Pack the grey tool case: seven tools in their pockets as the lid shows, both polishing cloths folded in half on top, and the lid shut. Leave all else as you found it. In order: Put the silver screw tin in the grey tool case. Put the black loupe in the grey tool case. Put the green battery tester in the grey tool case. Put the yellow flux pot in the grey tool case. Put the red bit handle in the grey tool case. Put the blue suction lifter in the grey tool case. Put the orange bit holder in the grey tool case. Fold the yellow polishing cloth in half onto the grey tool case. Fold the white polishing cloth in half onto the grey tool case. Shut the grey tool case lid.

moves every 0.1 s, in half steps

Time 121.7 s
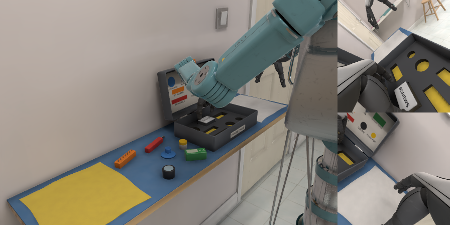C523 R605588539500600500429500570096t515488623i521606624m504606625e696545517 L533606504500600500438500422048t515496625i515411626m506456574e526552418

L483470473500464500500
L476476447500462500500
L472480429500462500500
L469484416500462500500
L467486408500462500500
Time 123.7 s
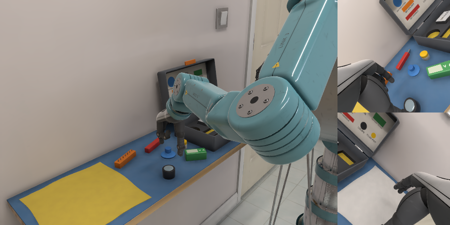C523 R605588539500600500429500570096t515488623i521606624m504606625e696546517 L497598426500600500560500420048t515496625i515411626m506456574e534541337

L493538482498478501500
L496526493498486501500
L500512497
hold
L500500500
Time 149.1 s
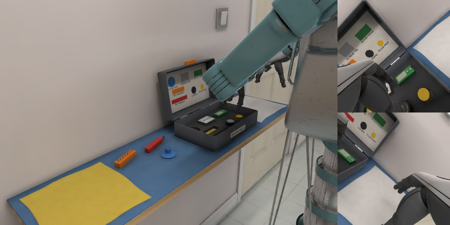C523 R605588539500600500429500570096t515488623i521606624m504606625e696546517 L556600503504600497576495435023t515480624i515426625m506457574e534551428

L411486444496492495500
L410496439496494495500
L410500439496494495500
L407500442496494495500e447484430
L406502443496494498500e451478432
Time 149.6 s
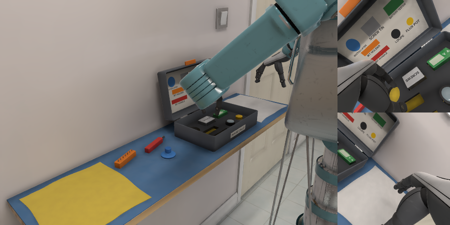C523 R605588539500600500429500570096t515488623i521606624m504606625e696545517 L532599488509599494579490440023t515480624i515426625m506457574e519549410

L404504447497494497500e456476435
L404506450497494497500e463476437
L402506454497494497500
L400506455497494497500
L400510458497494497500
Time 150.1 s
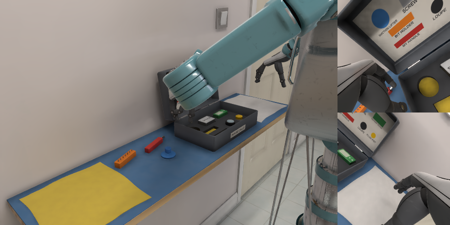C523 R605588539500600500429500570096t515488623i521606624m504606625e696545517 L509600476511599492582486444023t515480624i515426625m506457574e510543394

L400512458497494497500
L406514462497494497500
L416520468497494497500
L431524479497496497500e492488496
L450528490497496497500
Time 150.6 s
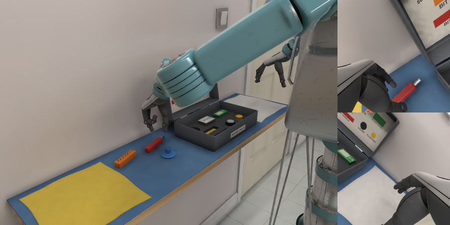C523 R605588539500600500429500570096t515488623i521606624m504606625e696545517 L485605467515598490584482449023t515480624i515426625m506457574e506539387

L469522494499496498500
L487512497
hold
hold
L500522503t500498500i500502500
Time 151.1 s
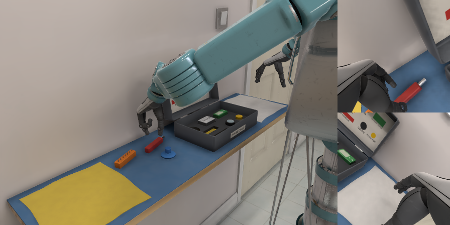C523 R605588539500600500429500570096t515488623i521606624m504606625e696545517 L483607467516598490584481450023t515480624i515426625m506457574e506539388

L498544504
L500552503t501492499i501507499m500500498
L500544503t500499500i500501500m499500500
L498528501t501494499i501506499m500500499
Lt500502501i500499501m500500501
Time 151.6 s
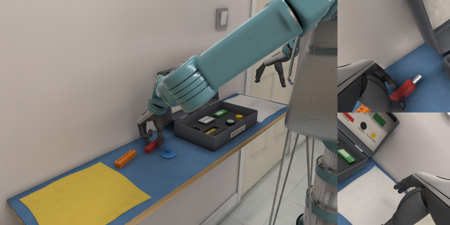C523 R605588539500600500429500570096t515488623i521606624m504606625e696545517 L482618468516598490584481450015t515474624i516432625m506457573e509543391

Lt500496500i500503500
Lt499503501i499498501
Lt500502500i499498500
Lt500496500i500504500
Lt500488500i500510500
Lt500497499i500502499
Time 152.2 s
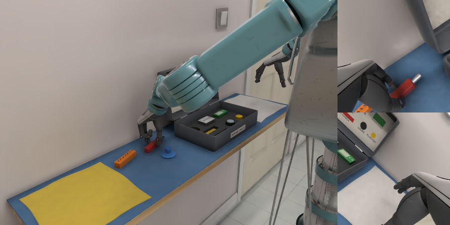C523 R605588539500600500429500570096t515488623i521606624m504606625e696545517 L482618468516598490585481450008t515470625i515437626m506457574e509543391

Lt501494498i501505498m500500498
Lt501490496i502510496m500500497
Lt501487496i502512496m500500497
L503488500m500500497
L511470501i501512497m500500497
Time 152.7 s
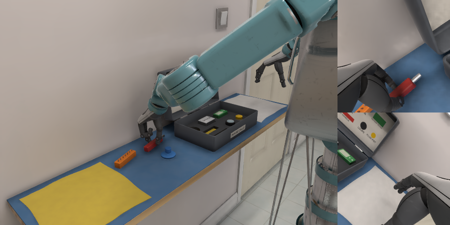C523 R605588539500600500429500570096t515488623i521606624m504606625e696545517 L483616468516598490585481450006t515468623i516438624m506457570e509543391

L521446503500502500500m500500497
L532424504500504500500t501488497m500500497e482474484
L548420507499506498500t501487497i502513496m500500497e483474488
L570434509499508498500e489484493
L588454512500510500500t501487496m500500497
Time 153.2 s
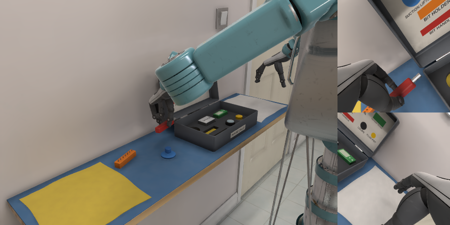C523 R605588539500600500429500570096t515488623i521606624m504606625e696546517 L495599469515598490582481446005t515468624i515438625m507456566e506538388

L600476513500512500500
L604492515499514498500
L605498517499514498500m500499498
L602500519499512498500
L600504521500510500500e522524539
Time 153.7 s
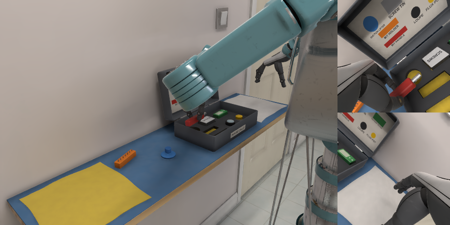C523 R605588539500600500429500570096t515488623i521606624m504606625e696546517 L519597473515598488576481438006t515467624i515438625m507456563e509543393

L588514518500510500500e522522536
L568524513499508498500
L550536507500506497500
L539542504502506499500
L531542500
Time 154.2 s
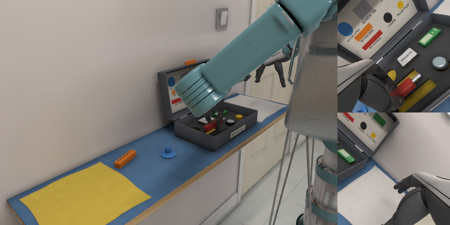C523 R605588539500600500429500570096t515488623i521606624m504606625e696545517 L537605476514598487571481432006t515467624i515438625m507455562e515549399

L523538499500504500500
L514528498
hold
hold
L500500500
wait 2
L500504500500502500500
